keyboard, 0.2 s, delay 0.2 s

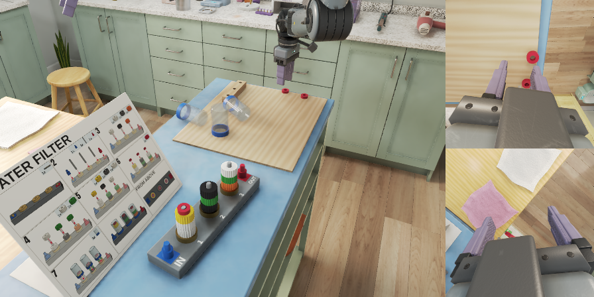R -470 286 1139, -44 88 -20, -42 -1 91, 94. L 218 565 1227, 0 100 -1, 62 1 79, 42. Base. Camera 638, -1 58 82, 100 1 0

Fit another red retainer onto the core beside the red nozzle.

L> d1 f2 w1
